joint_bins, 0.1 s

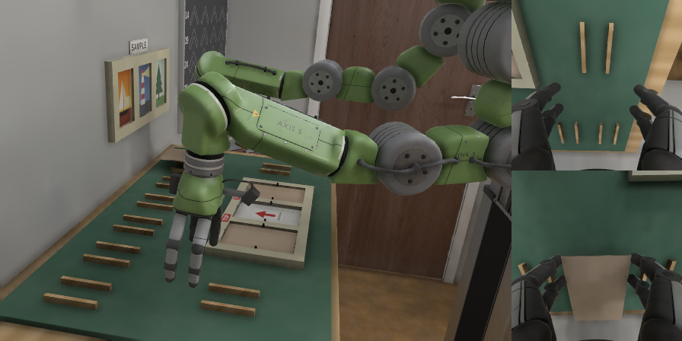R joints 9 33 45 19 39 -116 -59, 654 -282 63, 2 0 -100, 1 100 0, 97, tips 18 -57 147, 18 56 147, -18 56 147, -18 -56 147. L joints 14 -13 84 38 50 -133 -54, 523 301 96, 7 0 -100, 0 100 0, 108, tips 18 62 147, 18 -61 147, -18 -62 147, -18 62 147. Torso joints 757. Base. Camera 352 924 489, 12 -93 -35, -99 -15 7

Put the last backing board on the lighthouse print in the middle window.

128 125 134 128 130 124 131 165 128 128 128 128 128 128 128 128 128 128 128 128 128 128 128 128 128 128 128 217 128 128 128 128 128 128 128 128 128 128 128 128 128 128 128 128
